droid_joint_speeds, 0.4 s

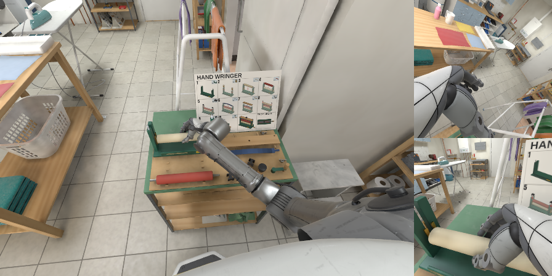R joints 17 13 -27 93 14 -51 58, 671 -76 89, 12 59 -80, 98 -20 1, 37, tips 14 23 135, 25 75 136, 7 76 135, -11 74 131. L joints 65 82 -22 120 -108 80 -41, 590 239 644, 61 -69 -39, -58 -72 37, 104, tips 9 10 133, 25 -112 135, 6 -113 135, -11 -113 131. Torso joints 883. Base. Head -17 52. Camera 127 -21 755, 59 -18 -79, -29 -96 0

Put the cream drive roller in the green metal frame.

[0.00, 0.00, 0.00, 0.00, 0.00, 0.00, 0.00, 0.58, -0.004, -0.014, 0.001, 0.000, 0.014, 0.000, 0.000, 0.013, 0.000, 0.000, 0.013, 0.000, 0.00, 0.00, 0.00, 0.00, 0.00, 0.00, 0.00, 0.00, 0.000, 0.000, 0.000, 0.000, 0.000, 0.000, 0.000, 0.000, 0.000, 0.000, 0.000, 0.000, 0.000, 0.000, 0.000, 0.000, 0.00, 0.00]
